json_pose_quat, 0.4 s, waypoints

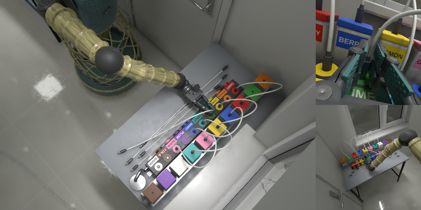R 969 -42 110, 100 -6 0, -6 -100 0, 14. Base. Camera 1115 -548 1630, -23 22 -95, 74 67 -2
{"arm": {"position": [0.969, -0.042, 0.110], "rotation": [0.024, 0.705, -0.021, 0.708], "gripper": 0.014}, "base": [0.000, 0.000, 0.000]}

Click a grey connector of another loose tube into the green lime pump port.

{"arm": {"position": [0.970, -0.042, 0.083], "rotation": [0.024, 0.719, -0.022, 0.694], "gripper": 0.000}}
